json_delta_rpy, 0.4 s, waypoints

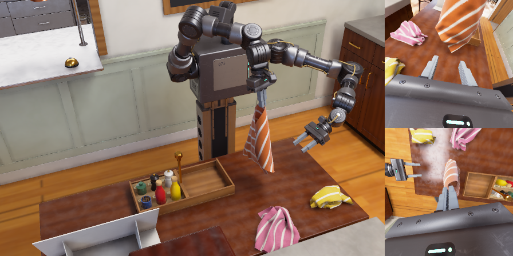R 539 -53 434, 14 7 -99, 34 -94 -2, 3. L 544 146 166, 8 -89 -45, -100 -10 0, 50. Base. Camera 1743 -709 1272, -78 24 -57, 32 95 -4

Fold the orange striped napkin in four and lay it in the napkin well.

{"right": {"position": {"x": -0.3, "y": 1.2, "z": 2.2}, "rotation": {"roll": -1.2, "pitch": -1.8, "yaw": 5.4}, "grip": 0.03}, "left": {"position": {"x": 2.2, "y": -0.4, "z": 0.4}, "rotation": {"roll": -1.5, "pitch": 0.1, "yaw": 0.0}}}
